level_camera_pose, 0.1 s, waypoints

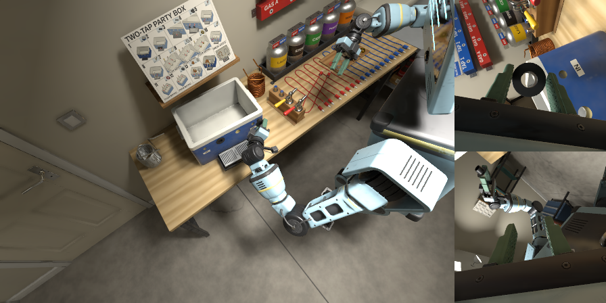R 381 738 765, -50 44 -75, 74 66 -11, 42. L 30 838 572, 24 33 91, -56 82 -15, 49. Base. Camera 1079, -14 87 46, 99 16 0
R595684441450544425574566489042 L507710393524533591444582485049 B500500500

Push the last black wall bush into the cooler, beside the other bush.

R595685441450544426574566489042 L493713387514536592444580477039
